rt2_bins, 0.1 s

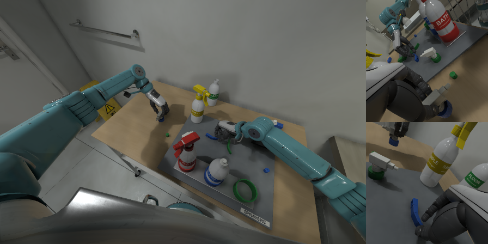R 484 -97 859, -11 18 -98, 85 53 0, 4, tips 15 34 124, 16 61 126, 6 43 74. L 541 223 908, -1 1 -100, 19 98 0, 13, tips 15 -32 124, 21 -60 125, 4 -60 125. Base. Camera 128 15 1397, 61 12 -78, 20 -98 0

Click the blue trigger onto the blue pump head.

0 129 128 134 128 128 137 175 128 124 128 128 133 128 128 128 128 128 128 128 128 128 128 254 128 128 128 128 128 128 128 128 128 128 128 128
